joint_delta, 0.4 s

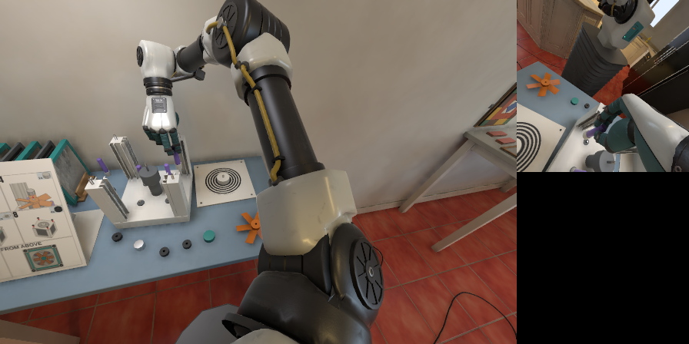R joints -43 138 63 -11 96 28, 456 -389 245, -1 0 -100, -62 78 1, 6, tips 15 34 124, 24 53 125, 6 57 125, -10 43 56, -22 42 51. Torso joints 269. Base. Head -64 42. Camera 77 -81 610, 26 -66 -70, -89 -44 9

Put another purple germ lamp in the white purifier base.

R482532548596392609494t501511497i499495498m500493497r500500500l500500500 B500500500 E501500
